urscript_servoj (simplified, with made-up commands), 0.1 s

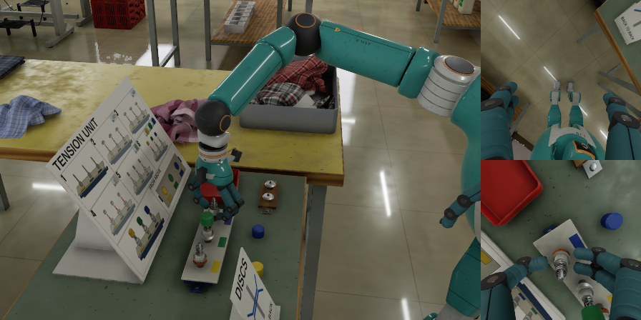R joints 114 94 -107 87 106 -67 -90, 508 -487 49, 0 -1 -100, -22 98 -1, 34, tips 0 -26 130, 12 25 131, -12 25 131. L joints 133 56 -71 103 -65 100 -9, 435 63 284, 0 0 -100, 0 -100 0, 126, tips 0 75 145, 12 -74 147, -12 -74 147. Torso joints 381. Camera 1033 243 734, -54 -66 -52, -77 63 0
right: servoj([1.9946, 1.6350, -1.8710, 1.5189, 1.8505, -1.1754, -1.5673])
right: rq_move(187)
right: set_thumb([0.000, -0.026, 0.130])
right: set_index([0.012, 0.025, 0.131])
right: set_middle([-0.012, 0.025, 0.131])
left: servoj([2.3249, 0.9702, -1.2341, 1.8054, -1.1344, 1.7417, -0.1576])
left: rq_move(0)
left: set_thumb([0.000, 0.075, 0.145])
left: set_index([0.012, -0.074, 0.147])
left: set_middle([-0.012, -0.074, 0.147])
set_torso([0.381])

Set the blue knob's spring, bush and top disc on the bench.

right: rq_move(214)
right: set_thumb([0.000, -0.016, 0.130])
right: set_index([0.012, 0.020, 0.131])
right: set_middle([-0.012, 0.020, 0.131])
